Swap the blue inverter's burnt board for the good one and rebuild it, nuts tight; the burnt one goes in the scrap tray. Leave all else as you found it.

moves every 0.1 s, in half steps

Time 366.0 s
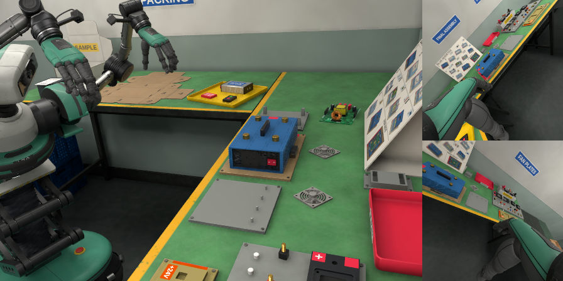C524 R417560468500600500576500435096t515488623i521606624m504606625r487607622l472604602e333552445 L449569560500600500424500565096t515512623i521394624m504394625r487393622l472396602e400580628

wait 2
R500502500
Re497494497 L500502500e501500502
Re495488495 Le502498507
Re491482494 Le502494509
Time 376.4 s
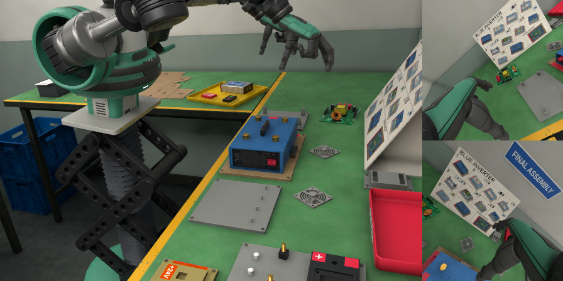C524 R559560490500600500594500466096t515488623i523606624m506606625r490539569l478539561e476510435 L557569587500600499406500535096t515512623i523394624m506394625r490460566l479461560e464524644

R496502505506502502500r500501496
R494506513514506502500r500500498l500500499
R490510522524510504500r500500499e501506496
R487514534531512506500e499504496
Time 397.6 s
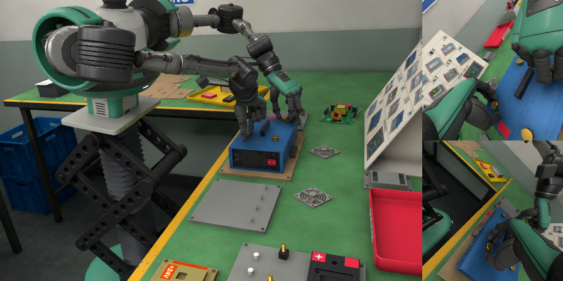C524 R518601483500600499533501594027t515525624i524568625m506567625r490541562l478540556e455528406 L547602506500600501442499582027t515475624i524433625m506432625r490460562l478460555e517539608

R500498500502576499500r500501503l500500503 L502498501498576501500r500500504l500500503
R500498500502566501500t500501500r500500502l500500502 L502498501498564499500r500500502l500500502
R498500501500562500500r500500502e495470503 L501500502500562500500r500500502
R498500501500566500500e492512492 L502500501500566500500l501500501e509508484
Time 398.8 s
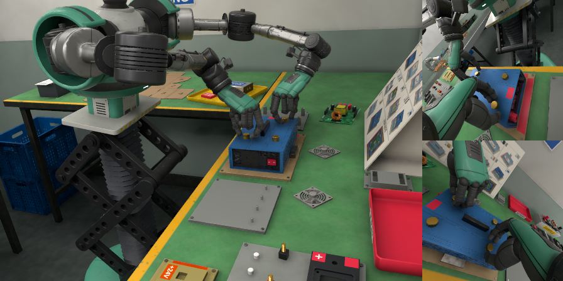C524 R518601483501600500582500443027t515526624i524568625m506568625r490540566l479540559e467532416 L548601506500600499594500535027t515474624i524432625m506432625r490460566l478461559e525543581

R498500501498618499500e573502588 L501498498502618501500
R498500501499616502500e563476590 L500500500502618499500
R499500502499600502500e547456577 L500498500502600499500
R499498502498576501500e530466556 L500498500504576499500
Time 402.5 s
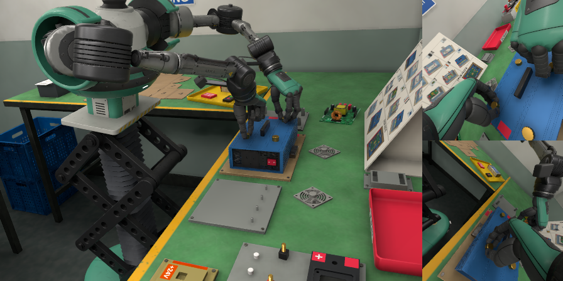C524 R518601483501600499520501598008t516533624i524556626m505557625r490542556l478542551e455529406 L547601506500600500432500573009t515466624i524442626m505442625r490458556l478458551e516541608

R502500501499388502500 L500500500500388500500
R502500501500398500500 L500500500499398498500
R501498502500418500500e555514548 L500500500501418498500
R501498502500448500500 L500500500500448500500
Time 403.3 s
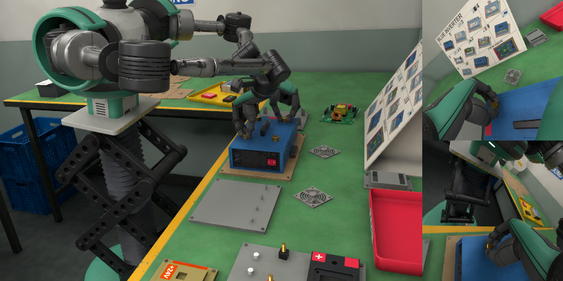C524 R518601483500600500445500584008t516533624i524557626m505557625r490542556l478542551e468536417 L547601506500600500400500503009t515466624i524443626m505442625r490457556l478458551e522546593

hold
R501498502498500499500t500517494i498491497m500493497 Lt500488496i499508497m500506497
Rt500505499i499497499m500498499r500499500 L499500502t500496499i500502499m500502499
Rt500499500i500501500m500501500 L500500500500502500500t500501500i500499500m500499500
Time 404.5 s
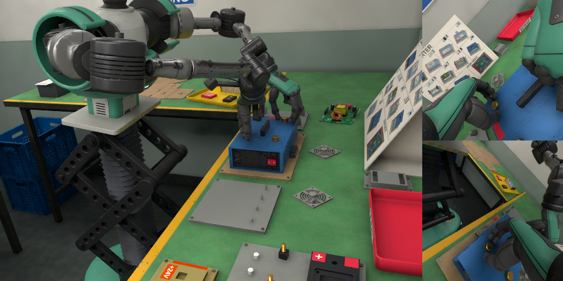C524 R518601483500600499508501600029t515524624i524569625m506567625r490541561l478540556e457532407 L547602506499600501423499564027t515474624i524431625m506433625r490460561l478460555e517542606

R500498500501594498500r500500504e463432484 L502498501498594499500i500501501r500500504l500500502e493452519
R500498500502578499500l501500502 L504498501498578499500i500502501
R500498500502568501500r500500502 L504498501498568501500i500502500r500500502l501500502
R498500501500566500500e490486497 L502498501499566502500r500500502e503504497
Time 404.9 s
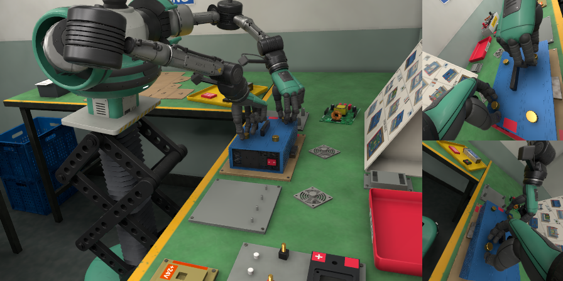C524 R518601483500600499561500579027t515525624i524568625m506568625r490541565l479540559e452520406 L547601506500600501471499596026t515474624i524432626m506433625r490460565l478460557e516536608

R498500501500570500500l500499501e491534489 L502498501500570500500r500500501
R500500500501576498500e494568486 L501498498500574500500l500500501
R503498497501582498500 L501498498499582502500
R502500499501596498500 L500502500501596502500
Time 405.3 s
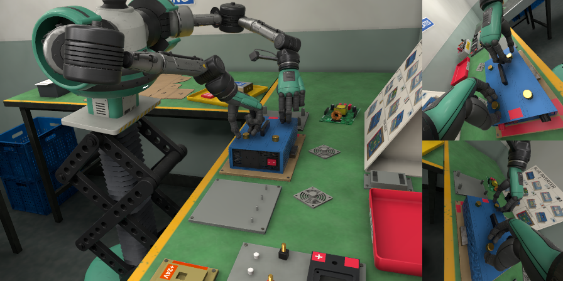C524 R517601483500600500592500539027t515525624i524567625m507567625r490541566l478539559e451528404 L548601506500600500521500598026t515474624i524433625m506433625r490460566l478460559e519539603

R505498497499610498500 L502500501502610501500l501501501
R504500499498618499500 L501500498500618500500e530514396
R502500501500620500500e590520572 L501500498499618502500
R499500502500620500500e588514582 L501498498502618501500
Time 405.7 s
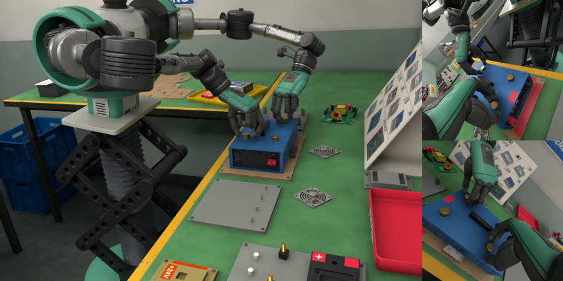C524 R518601483500600501593500463027t515525624i524567625m506568625r490541566l478539559e464534413 L548601506500600499584500555026t515474624i524433625m506433625r490460566l479461560e525542585

R499500502498618499500e580508586 L499500498502618501500
R498500501498618501500e572482592 L499498498502618499500
R498500501498612501500e559458587 L500500500502612499500
R499496502498590501500e541462569 L502498501502592499500
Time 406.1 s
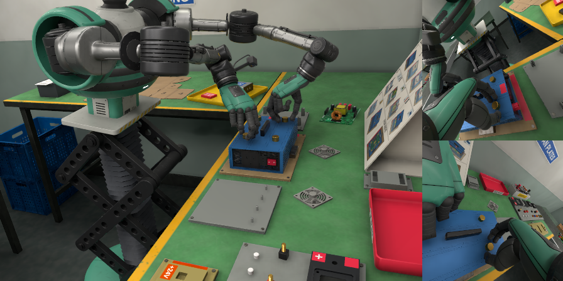C524 R518601483501600500538500407027t515525624i524567625m506568625r490541566l478539560e478531430 L548601505499600499598500478026t515474624i524433625m506433625r490460566l479461560e525541563

R499498502498564501500 L502500501504564499500
R500498500499534502500 L502498501502534499500
L500498500
hold
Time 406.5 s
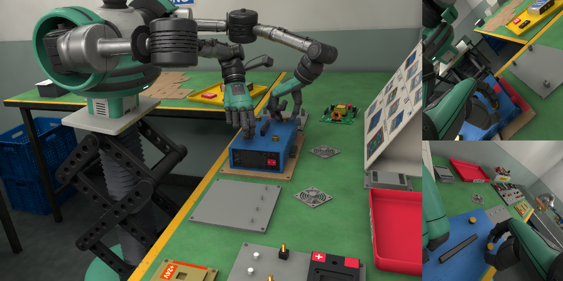C524 R518601483500600500509500400027t515525624i524567625m506568625r490541566l478539560e481530435 L548601506499600499587500450026t515474624i524433625m506433625r490460566l479461560e525540558

hold
R499500502 Li500501500m500502500
R499500502500498500500t500504500i500496500m500496500 L500500500501498498500t500496500i500505500m500505500
R499500502500496500500 L500500500501496498500m500505500
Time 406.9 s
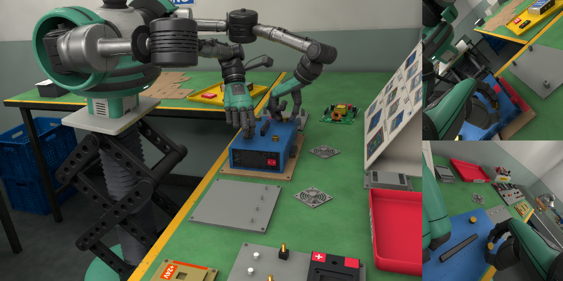C524 R518601483500600500510500401023t515527624i524565625m506566625r490541566l478539560e481530435 L548602506500600500587500451021t515472624i524436625m506436626r490460566l479461560e525540558

R498500499500492500500i500496500m500496500 L500498500500492500500t500496500i500505500m500506500
R500500500500480500500t500503500i500496500m500496500e495480495 L500498500500480500500t500497500i500505500m500506500
R500500500500462500500i500496500m500496500e491456494 L499500502500462500500t500497500i500505500m500501499
R500498500500430500500t500503500i500496500m500496500 L501500502500430500500t500497500i500506500m500500499
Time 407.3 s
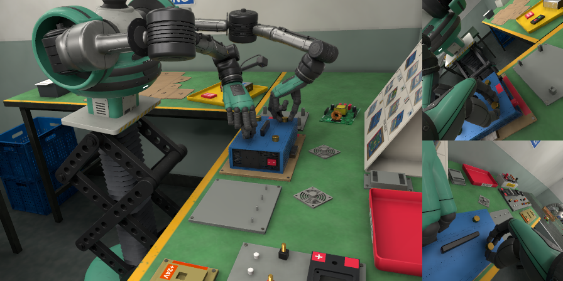C524 R518601483500600499529499404015t515531624i524561625m506561625r490541566l478539560e480526435 L548601506500600500595500468014t515468624i524441626m507438626r490460566l479461560e525541560

R500498500500402500500t500503500i500496500m500501500 L501500502498402499500t500496500i499500499e510508571
R500498500500388500500t500503500i499495500m500501500 L502500501499386498500t500497499i499503499m500504499
R500500500500384500500t500499500i499500500m500499500 L500500500499382498500t501488496i498508497m499509497r500500498l500500498
R500500500499384502500t501509498i499497499m500493498r500500499l501500499e426480422 L500500500498382499500t502480492i498513495m499513494r500500497e489502617
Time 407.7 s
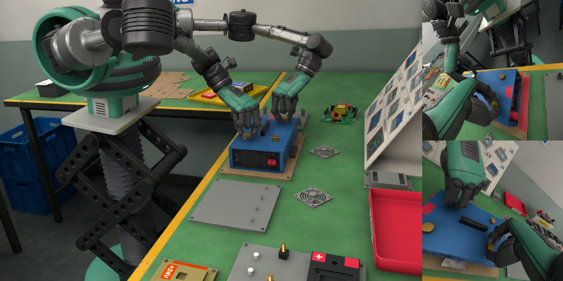C524 R518601483500600499588499452013t515531624i524558625m506561625r490541566l478539559e471520423 L548601506501600501590499543010t515466624i524441625m506440625r490460565l479461559e525543577

R498500499499382502500t502519494i499493497m499489496r500500497l501500497 L499498502498382499500t502478491i497514494m499513494r500500497l501500497
R500498500502382501500t502524490i498489495m499488494e420484435 L502498501498380499500i497514495r500500497
R501498498502386501500t502523491r500500497l501500497 L502498501496384499500r500500497l501499497
R501498498502404501500t502523491i498489496m500488495r500500497e453472475 L502498501496402499500t503478491r500500497e473476576
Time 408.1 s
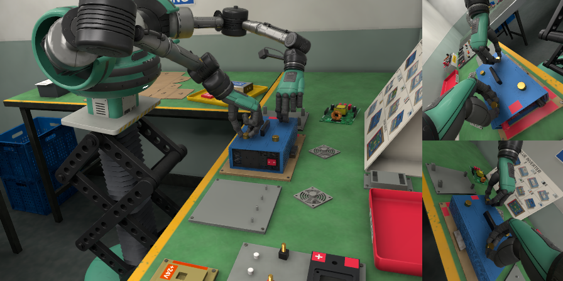C524 R517601483500600499596501529009t516534624i524557624m505559625r490540562l479539556e456516410 L548601506500600501532499595008t515465623i524442625m506440625r490460561l479460555e521541599

R502498499502422501500i498488496l501501498 L502498501496420499500r500500497l500500498
R502500501502432501500t501523491r500500497l500500498 L502498501499432498500r500499497l500500498
R502498501500438500500 L502498501501438498500
R504498499500444500500i497490496r500501497l500500498e503490505 L502498501501444498500
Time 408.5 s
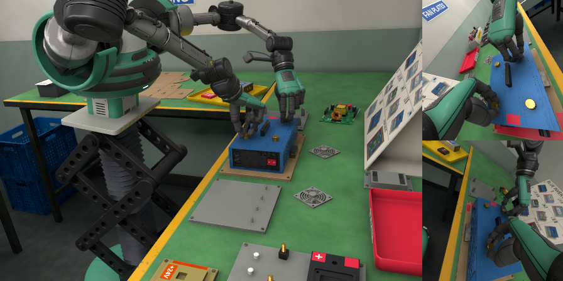C524 R517601483500600499573501569009t515534624i524556625m506559625r490540559l479539554e454509411 L547601506500600501486499599008t515465624i524442625m506441625r490459558l479460553e517537607

R504498501500450500500e495542480 L502500501498448499500m500511495r500499498l500499499
R504498501500450500500e492576467 L502500501498450499500
R502500501500448500500r500501498l500501499e493588471 L500500500500448500500e496516505
R504498501500434500500e503602482 L500502500502434501500t502478491r499499499l500499499e498540499
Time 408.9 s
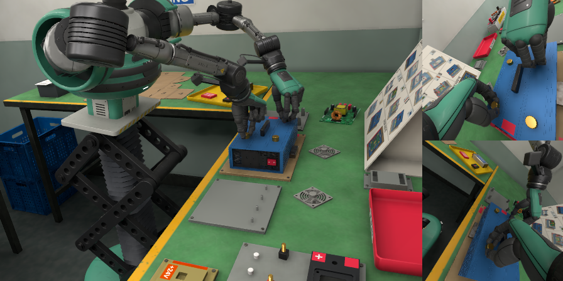C524 R517601483500600499544501590009t516533624i523556625m506558625r490542557l479540552e453520406 L547601506500600500452500588008t515465624i525443625m506441625r490458557l478459552e516536609

R502498499500414500500 L500502500500414500500
R502500499499396502500r499501499l500501499 L500502500500396500500
R504500501499386502500 L502500501501386498500
R504498501501394502500 L502500501501394498500
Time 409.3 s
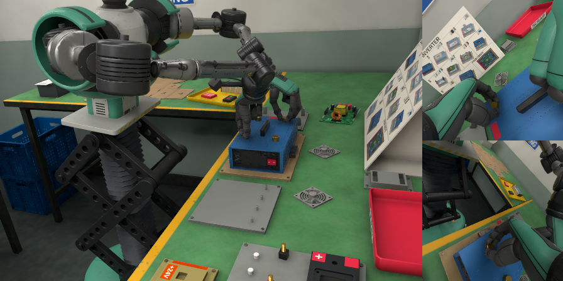C524 R518601483501600499475501597009t517533624i523557625m506558625r490542556l478541551e460534410 L547601506500600500406500535008t515465623i524443625m506440625r490458556l478458551e519543603

R501498502502416501500 L502500501501416498500
R501498502500446500500e538504535 L502500501500446500500
R501498502498474499500 L501500502500474500500
Rt499524490r500501500
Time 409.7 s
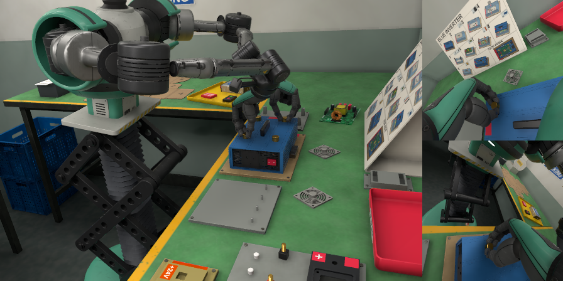C524 R518601483501600500445500584009t517533624i523557625m506558625r490543556l478541551e468537417 L547601506501600500400501503008t514466623i524443625m506441625r490458556l478458551e522546593

Lt503484495i497509497m499508497r500499499
Lt504482494i497510496m499509496
Rt498518493i499492497m500492496 Lt503485495i498508497m500507497
Rt499506498i500497499m500497499 Lt500495498i500503499m500502499r500501500
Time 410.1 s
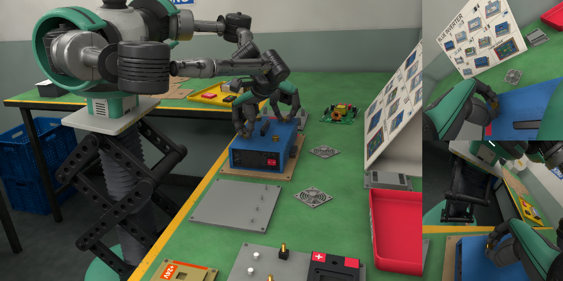C524 R518601483501600500445500584009t517533624i524557625m506558625r490543556l478541551e468536417 L548601506501600500400501503009t515466624i524443626m506441625r490457555l478458551e522546593

Rt500499500i500501500m500501500 L501500502499502502500t499500500i501500500m500499500
Rt500499500i499502500 Lt499501500i500499500m500498500
R501498502499504502500t500499500i499502500m500502500 L499500502500506500500t499501500i500498500m500498500
R502500501499518502500t499499500i499502500m500503500 L499500502500520500500t499501500i500498500m500497500
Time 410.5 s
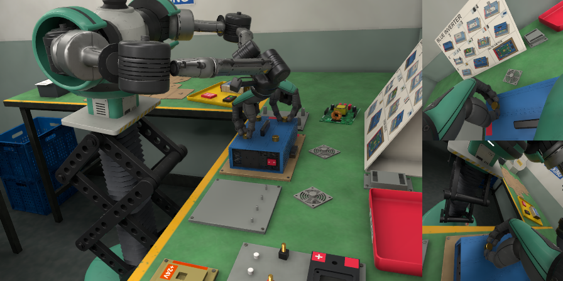C524 R518601483500600500447500585015t518530624i523560625m506560625r490543556l478541551e468536417 L548601506500600500400500506014t515468624i525441626m506438625r490458556l478458551e522546593

R500500500498538499500t499496500i500507500m500507500r500499501l500499501 L499500502500538500500t499505500i500493500m500495500r500500502l500501501
R500500500498572499500t498494500i500509500m500507500r500500503l501498503e453490458 L499500502502570501500t500507500i499491500m500494500r500501504
R498498499498598499500t498496500r500499504l501499505 L499500502501598502500i499493500r500501507l501502505
R499498498500610500500t499499500i500503500r500497505e429468448 L499498502499610502500t501502500i499497500l501501504
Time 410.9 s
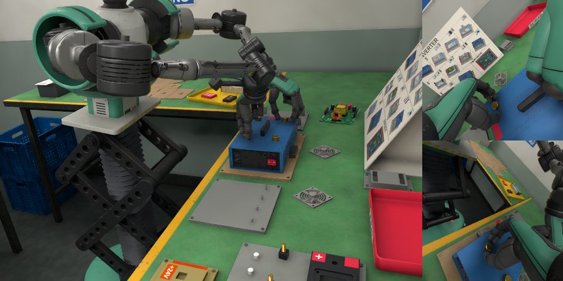C524 R518601483500600499497501600028t516525624i523568625m506567625r490542560l479540555e460535410 L548601506499600501416499555028t514475624i524432626m506432625r490459561l478460554e519544603

R499500498501608498500t499501500r500498505l500500502e442450463 L498498501499610502500r500501504e481464547
R498500499501594498500i500499500r500499505l500500502 L500498500498596501500r500501503l500500502e492452523
R500498500502578499500 L504498499498578501500t500499500i500501500r500500502
R500498500502568499500r500500502l500500502e492438506 L504498499498566501500r500500502l500500502e503484497
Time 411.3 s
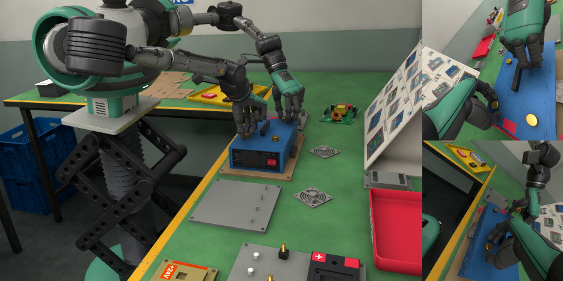C524 R518601483500600499556500583026t515526624i523568625m506567625r490540565l478540557e452524405 L548601506500600501464499593027t515474624i523432626m506432625r490460565l478460557e516537609

R498500499500564500500r500500501 L500500500498564501500
R498500501500564500500l500500502 L502498501500564500500l500500502
R499500502500566500500l501500501 L502498501500566500500
R500500500500568500500 L501498498500568500500l501500501
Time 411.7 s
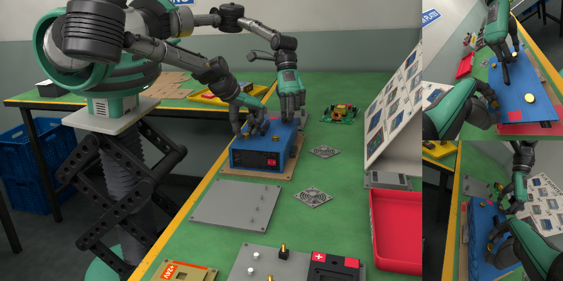C524 R517601483500600499586501551026t515526624i523568625m506567625r490540566l479540559e452518406 L548601506500600500508500600026t515474624i523433626m506432625r490460566l478461559e518538606

R501498498500582500500l501499501e524524511 L499500498499580502500
R502498499501600498500 L500500500500598500500
R504500499501614498500e568518546 L500500500500614500500e532514405
R504500501501618498500 L502500499501618502500
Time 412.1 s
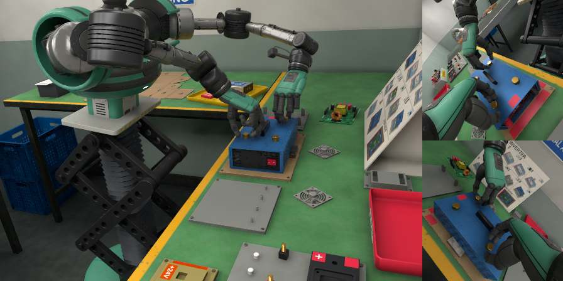C524 R518601483500600500599500485026t515526624i523568625m506567625r490540566l479539560e459523410 L548601506500600500570500572026t515474624i523433626m506432625r490460566l479460559e522543594

R502498501498618499500e587518577 L501498496502618501500
R498500501498618499500 L499500498502618501500
R498500501498618499500e571532582 L500498500502618499500e504490385
R498502501499618502500e560512583 L500500500502618499500
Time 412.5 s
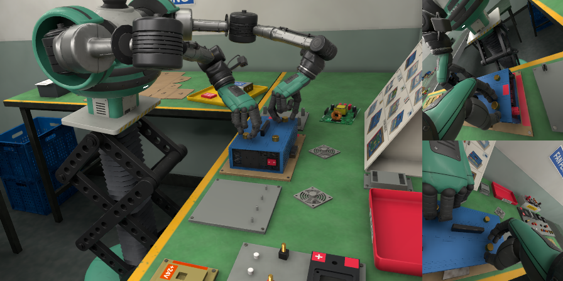C524 R518601483502600500557499418026t515526624i523567625m506567625r490540566l479539560e474528425 L548601506500600499600500499026t515474624i523433626m506432625r490460566l479460559e526543571

R498500501499604502500e546486575 L502498501502604499500
R498498501499582502500e530486556 L500500500502582499500
R498498501499552502500 L502498501502552499500
hold
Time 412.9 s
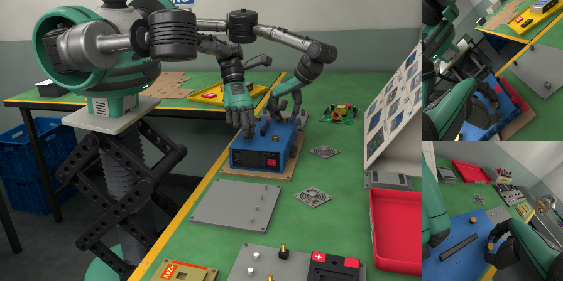C524 R518601483501600500510500401026t515526624i523567625m506567625r490540566l479539560e481527436 L548601506499600499587500451026t515474624i523433626m506432625r490460566l479460559e525541559

R499502502500506500500
R500500500
hold
Rt500504500i500497500m500497500 Lt500497500i500504500m500504500
Rt500505500i500495500m500495500 Lt500496500i500506500m500505500
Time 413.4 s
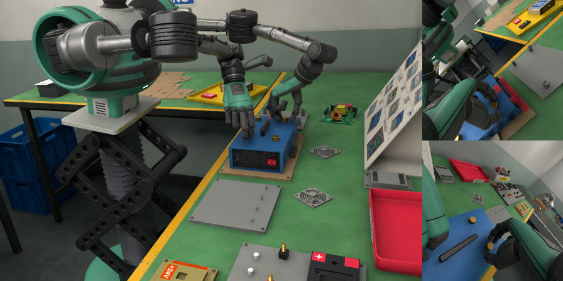C524 R518601483501600500509499400025t515527624i523567625m506567625r490540566l479539560e481528436 L548601506500600500587500451025t515473624i523434626m506433625r490460566l479460559e525541558

R500500500500498500500t500505500m500495500 Li500506500m500505500
R500500500500496500500t500505500i500495500m500495500 L498500501500498500500t500496501i500506500m500505500
R500498500500492500500t500504500i500495500m500495500 L498500501500492500500i500502500m500505500
R500498500500478500500t500502500i500495500m500495500 L500500500500478500500t500496500m500505500
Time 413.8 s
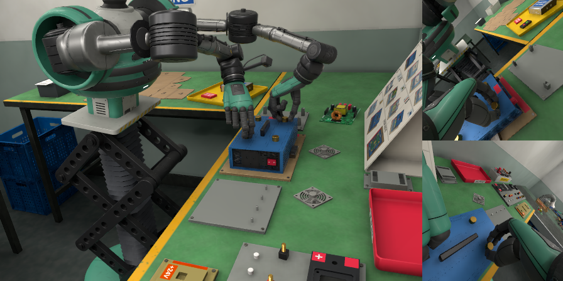C524 R518601483501600500512499401014t515532625i524561626m506561626r490540566l479539560e481527436 L548601506500600500588500452014t515469625i524440626m506439626r490460566l479460559e525541559

R500500500499458502500t500506498i500498499m500498499l500500499 L502500501500458500500t500498499i500502499m500501499
R500500500499428502500t501516494i499494497m500494496r500500498l500500498e478470467 L500500500500426500500t501489496i499508497m500505497r500500499l500500499e506506547
R502500501500400500500t502524491i498490496m499490495r500500497l501500497 L499500502499400498500t502480493i498513496m500510495r500500497l500500497
R501498498500386500500t502521492m500491496r500500497e449460436 L501498502499386498500t503474490i497515495m499513494
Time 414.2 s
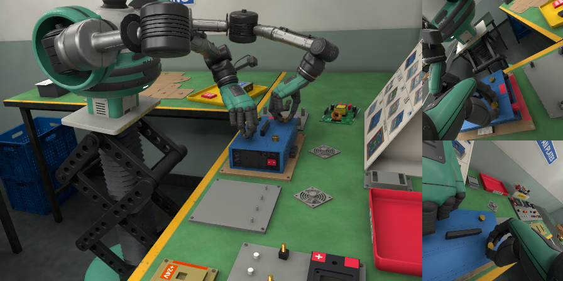C524 R518601483500600500555500416010t515534624i524559625m506559625r490540564l479539558e477523430 L548601506500600500600500496011t515467624i524441625m506440625r490460565l479460558e526542567

R501498498500384500500t502523491i498490496m500490495r500500497l501501497 L501498502498382499500r500500497l501500498
R502498499500384500500t502524490r500500497e427472424 L502498501498382499500r500500497l501499498e486500619
R502498501502382501500r500500497l500500498 L500498500498382499500l501499498
R502498501502382501500r500500497l500500498e420482437 L499498502498382499500t502477491r500500497l500500498e474482609
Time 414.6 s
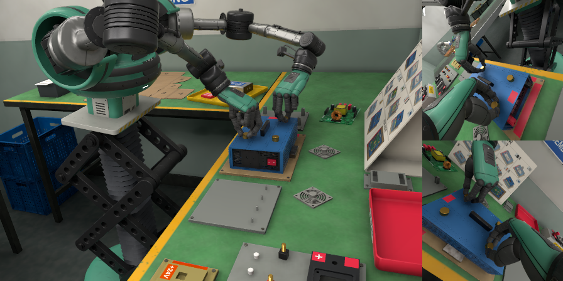C524 R517601483500600499598500482009t516534624i523559625m506559625r490540561l479540555e463517415 L548601506500600501571499570009t516465624i524441626m505442625r490460561l479460555e523543589

R502498501502388501500 L499498502496386499500l500500498
R502498501500406500500r500501497l500501498 L499498502496406499500t501476490m500510495r500499497l500500498
R501498502500424500500e482460504 L500498500498426499500
R501498502502434501500e501436527 L502498501501434498500i498515494r500499498l500499498
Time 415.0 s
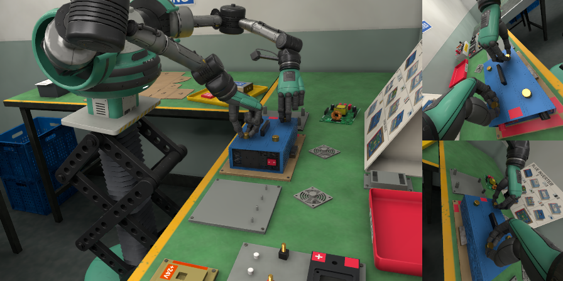C524 R517601482500600499588501547009t516535624i524559625m506559625r490541557l479540552e454512409 L548601506500600500512500599009t516465624i524441626m505442625r490459558l479460553e518539604

R501498502502440501500r500501499l500501499e511440536 L502498501501440498500
R504498501501448498500e505484512 L500498500498446499500
R503498503501454498500 L500498500498452499500t500477490r499499499
R503498503500456500500r499501499l500501499e492574462 L500500500500456500500
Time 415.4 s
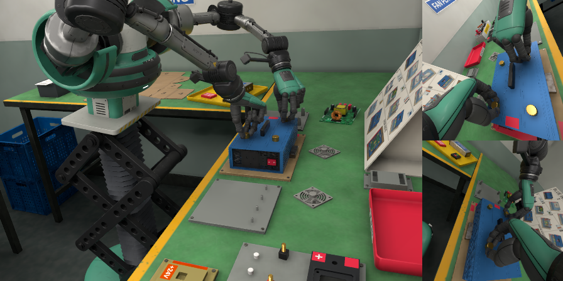C524 R518601482501600499565500576009t516534624i523559624m506558624r490541557l478541551e454508412 L548601506500600500474500597008t516465624i525442625m505442625r490459557l478459551e516536608

R503498503499456502500e492590462 L500500500500456500500e496510505
R501498502499450502500e495594472 L500500500500450500500i496513495r500498499e497526503
R501498502501428502500e510602486 L499502502500430500500e499546496
R501498502501406502500 L500500500500408500500
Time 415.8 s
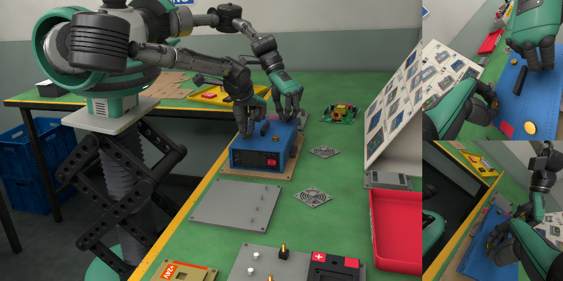C524 R518601482501600498532501595009t517534624i524559624m506558624r490542556l478542551e454526406 L547601506500600500441500581008t515465624i525442625m505442625r490457556l478459551e516540609

R501498502501392502500 L500500500501392498500
R501498504500388500500 L500500500501386498500
R499498504502402501500e564522553 L500500500501402498500
R499496504501426502500t499523491r500501500 L500500500501426498500
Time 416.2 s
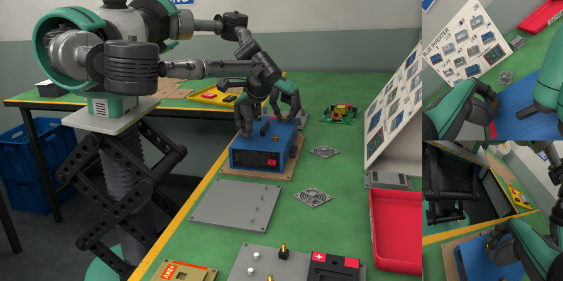C524 R518601482501600500462501592009t517535624i524559625m506558624r490542556l478542551e465535413 L547601506500600500402500521008t515465624i524442625m505442625r490457556l478459551e520546598

R499496504499456502500 L499500502500458500500
hold
hold
hold
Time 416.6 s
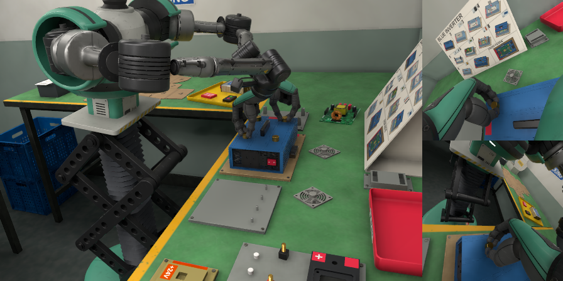C524 R518601483501600500445500583009t517535624i524560625m506558624r490543556l478542551e468536417 L547601506500600500400500503008t515465624i524442625m505442625r490457556l478459551e522547593

hold
hold
L501500504
hold
Rt498523491m499491496 Lt502477491i497514494
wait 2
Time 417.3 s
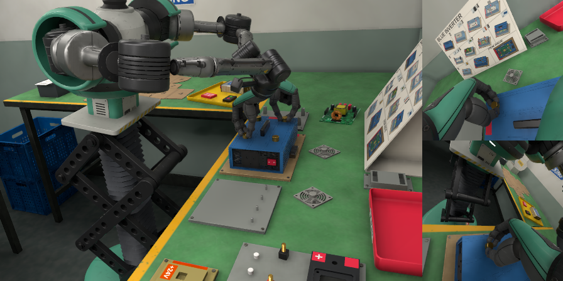C524 R518601482501600500445500583009t516535624i524560625m506558624r490543556l478542551e468536417 L547601506500600500400500503008t515465624i525442625m505442625r490457556l478459551e522547593

hold
Rt499513496i499494499m500495498 Lt501487496i498508497m500506497
Rt500501500i500499500m500499500 Lt500499500i500501500m500501500
R499498504499502502500t500499500i500501500m500501500 L499500502500502500500t500501500i500499500m500499500
R499498504499506502500t500499500i500501500m500502500 L499500502500506500500t500501500i500499500m500498500
R499498502499520502500t499499499i500502499m500503499 L499500502502518501500t499501499i499499499m500498499
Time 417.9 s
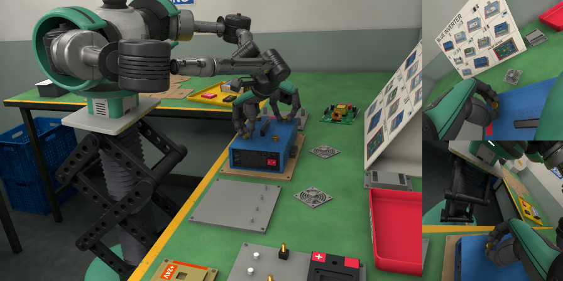C524 R518601483501600500446500584013t517532625i524561625m505559625r490543556l478542551e468536417 L548601506500600500400500505013t516468624i525440626m505440625r490457556l478459551e522547594

R499498502500538500500t499499499i500503499m500503500 L499500502502538501500t499502500i500498500m500497500
R498500501498570499500t499494500i500507500m500506501r500499502l500499501e455488461 L499500502500570500500t499507500i500492500m500493501r500501502l500501502e480482557
R498500499498596499500t499494500r500498506l501497503 L499498504499598502500i500491500m501494501r500502506l500502505
R498498499500608500500t499496500i500502500m501504500r500499505l501497504e433466451 L499496504499608502500t500503500i499494500r500501504l500501504
